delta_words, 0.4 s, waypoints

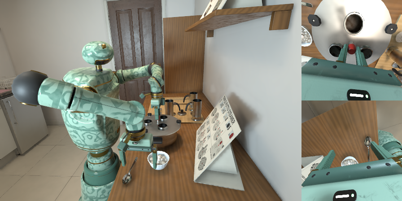R -69 427 503, 0 100 0, -98 0 19, 110. L 16 412 880, -1 100 0, 23 0 97, 25. Base. Camera 1388, -2 33 94, 100 6 0

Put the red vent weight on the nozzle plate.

R right 0 L left 1 down 8 near 1 close 10 B500500500
